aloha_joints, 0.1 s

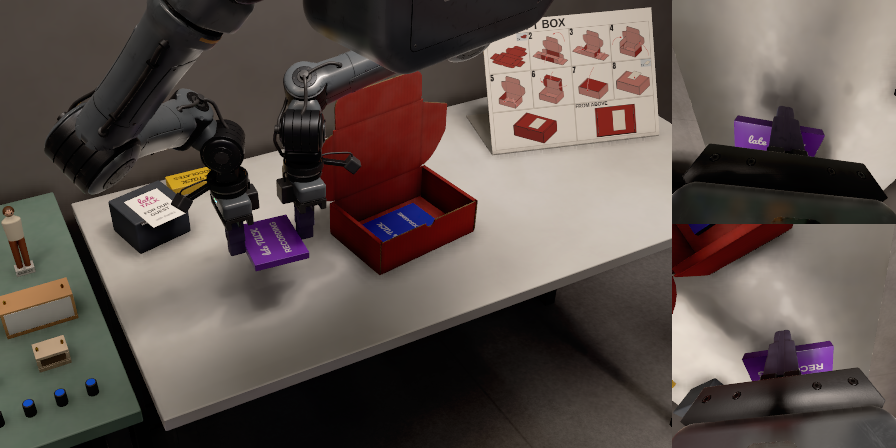R joints 28 11 -77 80 -66 -57 64, 273 15 120, 0 2 -100, -96 27 1, 0. L joints 27 32 -70 91 -64 -48 21, 309 137 122, -1 -3 -100, 96 -27 0, 0. Torso joints 687. Base. Camera -752 738 1045, 64 -50 -59, -62 -78 -1
[0.464, 0.562, -1.217, 1.588, -1.113, -0.838, 0.359, 0.00, 0.495, 0.193, -1.347, 1.402, -1.155, -0.987, 1.116, 0.00, 0.687, 0.000, 0.000, 0.000]

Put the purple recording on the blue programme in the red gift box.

[0.462, 0.561, -1.215, 1.593, -1.108, -0.825, 0.354, 0.00, 0.497, 0.194, -1.348, 1.410, -1.137, -0.980, 1.107, 0.00, 0.687, -0.007, -0.005, 0.000]
